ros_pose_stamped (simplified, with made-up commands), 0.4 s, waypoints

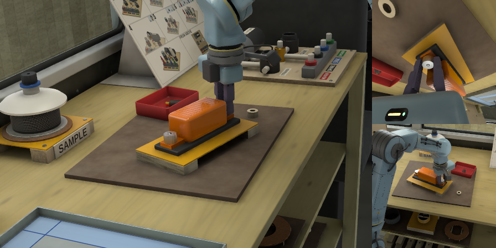R 504 -184 926, 1 0 -100, -78 63 -1, 23. Camera 96 807 1331, 42 -83 -38, -90 -43 -6
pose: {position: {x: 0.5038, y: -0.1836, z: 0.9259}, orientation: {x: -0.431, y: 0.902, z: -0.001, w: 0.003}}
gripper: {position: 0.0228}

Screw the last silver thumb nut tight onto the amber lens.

pose: {position: {x: 0.5003, y: -0.1862, z: 0.9258}, orientation: {x: -0.577, y: 0.817, z: 0.000, w: 0.004}}
gripper: {position: 0.0378}
